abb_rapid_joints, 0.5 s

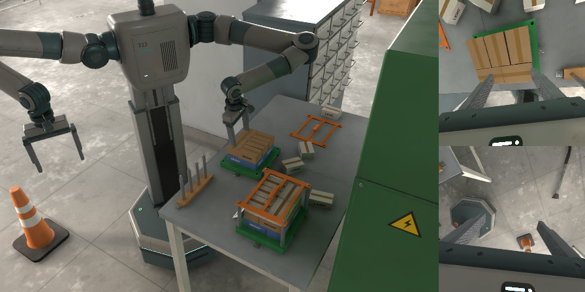R joints -6 112 -6 132 -82 66 -140, 382 -466 282, 0 0 -100, 0 -100 0, 128. L joints 85 44 -108 135 -102 87 122, 383 231 149, -10 18 -98, 47 -86 -21, 91. Torso joints 809. Base. Camera 1507 -358 1070, -73 32 -61, 43 90 -4
T_ROB_R: MoveAbsJ [-6.5,111.5,-6.2,131.5,-81.6,66.3,-140.2], vmax, fine, tool0;
T_ROB_R: g_MoveTo 128.0;
T_ROB_L: MoveAbsJ [85.3,44.0,-108.4,135.5,-101.8,87.3,121.8], vmax, fine, tool0;
T_ROB_L: g_MoveTo 91.0;
Set_torso [808.5];
Set_base [0.0,0.0,0.0];

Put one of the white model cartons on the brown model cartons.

T_ROB_R: MoveAbsJ [-6.4,111.6,-6.1,131.5,-81.4,66.4,-140.3], vmax, fine, tool0;
T_ROB_L: MoveAbsJ [90.7,63.5,-110.5,129.9,-101.3,82.5,73.9], vmax, fine, tool0;
T_ROB_L: g_MoveTo 85.0;
Set_torso [807.6];
Set_base [0.0,0.1,0.0];
